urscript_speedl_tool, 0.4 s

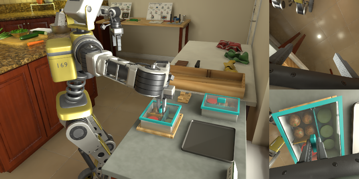R 106 557 889, 0 100 0, 92 0 -40, 12. L -127 387 1388, 0 100 0, -32 0 95, 110. Base. Camera 637, -2 45 89, 100 4 0

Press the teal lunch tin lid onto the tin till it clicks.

speedl(in_tool([-0.001, 0.000, 0.022, 0.00, 0.00, 0.00]), a=5) # right
rq_move(255) # right
speedl(in_tool([0.000, 0.000, 0.000, 0.00, 0.00, 0.00]), a=5) # left
rq_move(0) # left
set_base([0.000, 0.000, 0.000])
